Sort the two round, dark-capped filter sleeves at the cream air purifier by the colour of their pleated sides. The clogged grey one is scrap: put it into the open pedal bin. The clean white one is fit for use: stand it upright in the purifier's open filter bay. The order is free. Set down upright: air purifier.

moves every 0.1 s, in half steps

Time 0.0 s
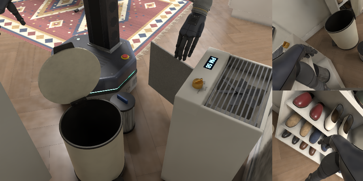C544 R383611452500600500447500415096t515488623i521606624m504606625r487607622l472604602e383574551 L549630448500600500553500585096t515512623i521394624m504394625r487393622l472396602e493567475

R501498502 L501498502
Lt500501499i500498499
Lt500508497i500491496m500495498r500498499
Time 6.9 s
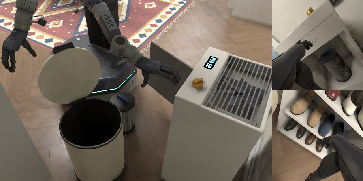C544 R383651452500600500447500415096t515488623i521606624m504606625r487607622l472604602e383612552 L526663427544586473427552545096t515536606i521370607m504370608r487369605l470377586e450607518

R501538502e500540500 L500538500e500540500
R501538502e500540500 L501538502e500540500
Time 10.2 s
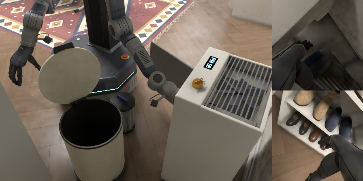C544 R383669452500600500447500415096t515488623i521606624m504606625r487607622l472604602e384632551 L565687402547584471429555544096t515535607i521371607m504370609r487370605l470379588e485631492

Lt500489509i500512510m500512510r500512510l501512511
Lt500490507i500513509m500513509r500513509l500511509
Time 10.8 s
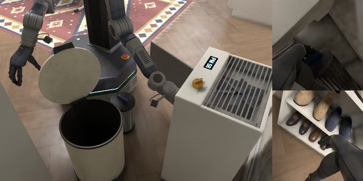C544 R383669452500600500447500415096t515488623i521606624m504606625r487607622l472604602e384632551 L565687402547583471429555544096t515520618i521393624m504395625r487394621l472402606e485631491

Lt500493504i500498499m500512500r500513501l500498499
Lt500492504m500512500r500512500
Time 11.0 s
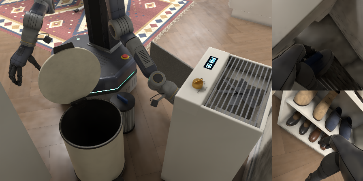C544 R383669452500600500447500415096t515488623i521606624m504606625r487607622l472604602e384632551 L565687402547583471429555544096t515517621i521397624m504403625r487401622l472404607e485631491

L499504502t500489503m500513500r500499500
Lt500489502m500512500
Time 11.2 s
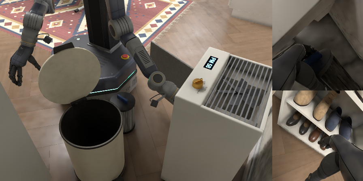C544 R383669452500600500447500415096t515488623i521606624m504606625r487607622l472604602e384632551 L565687402547584472429555544095t515511623i521392623m504410625r487406622l472400605e485631491

Lt500492501m500500501
Lt500492501m500498500
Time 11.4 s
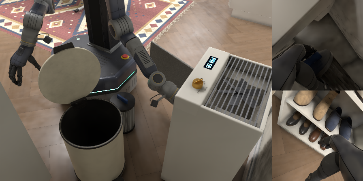C544 R383669452500600500447500415096t515488623i521606624m504606625r487607622l472604602e384632551 L565687402547584471429555544089t515506624i521391623m504412625r487401622l472400605e485631491

Lt500485502i500506502m500504499r500501500
Lt500483502i500508503m500507499
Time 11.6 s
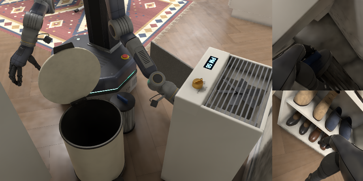C544 R383669452500600500447500415096t515488623i521606624m504606625r487607622l472604602e384632551 L565687402547584472429555544088t515504624i521391623m504410625r487401622l472400605e485631491

Li500508503m500509500
Lt500483501i500507502m500510499r500502500
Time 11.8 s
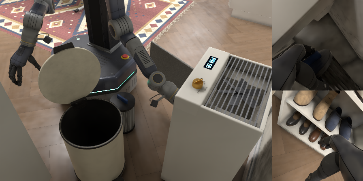C544 R383669452500600500447500415096t515488623i521606624m504606625r487607622l472604602e384632551 L565687402547584472429555544085t516502625i521394624m504410625r487402622l472400605e485631491

Lt500482501
Lt500480501i500507502r500502500
Lt500479501m501510499r500502500
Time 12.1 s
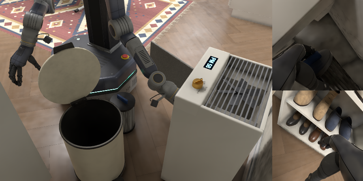C544 R383669452500600500447500415096t515488623i521606624m504606625r487607622l472604602e384632551 L565687402546584472429554544083t516502625i521396624m504411625r487404622l472400605e485631491

L499498502t499477501i500507502r500502500
L488496510499500496500
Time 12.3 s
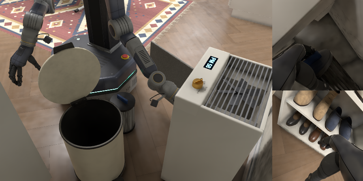C544 R383669452500600500447500415096t515488623i521606624m504606625r487607622l472604602e384632551 L565687402547584472429555544083t516501625i521396624m504411625r488405622l472400605e485631491

L474492518496500495500t499476500i500509502r500503500
L457488526493500491500t499475500m500512498
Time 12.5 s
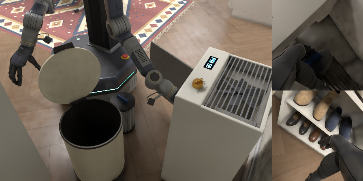C544 R383669452500600500447500415096t515488623i521606624m504606625r487607622l472604602e384632551 L561686405548582470430557543079t516498625i521398625m504411626r488406622l472400605e482632494

L448486535493500490500i500509502m500513498r500503500l500501500
L437486542493500490500t499475498i500511503m500517497r500503500
